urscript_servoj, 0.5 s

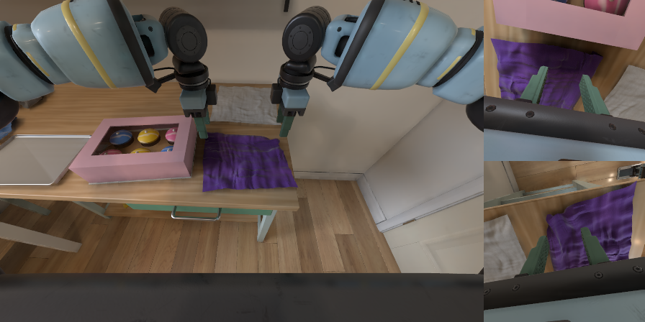R joints 132 25 -95 85 101 -90 -31, 563 -114 105, 1 1 -100, -100 -1 -1, 50. L joints 133 24 -97 85 102 -89 -28, 557 104 104, 0 -1 -100, 100 2 0, 50. Torso joints 367. Base. Head 0 52. Camera 203 0 401, 62 0 -79, 0 -100 0
servoj([2.3051, 0.4369, -1.6596, 1.4831, 1.7561, -1.5736, -0.5431]) # right
rq_move(139) # right
servoj([2.3254, 0.4128, -1.6894, 1.4820, 1.7873, -1.5619, -0.4907]) # left
rq_move(139) # left
set_torso([0.367])
set_base([0.000, 0.000, 0.0000])
set_head([0.0002, 0.9081])

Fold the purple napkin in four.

servoj([2.3158, 0.4478, -1.6478, 1.5171, 1.7632, -1.5838, -0.5400]) # right
servoj([2.3379, 0.4277, -1.6807, 1.5284, 1.7967, -1.5691, -0.4475]) # left
set_head([-0.0009, 0.9081])
